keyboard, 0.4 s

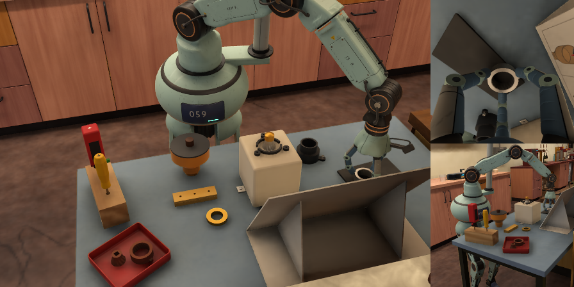R 398 853 954, -1 100 0, -82 -1 -58, 50, tips 0 -31 147, 29 17 146, -29 17 147. Base. Camera 886, -2 61 79, 100 3 0

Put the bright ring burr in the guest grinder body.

> a1 r17 q1 x15
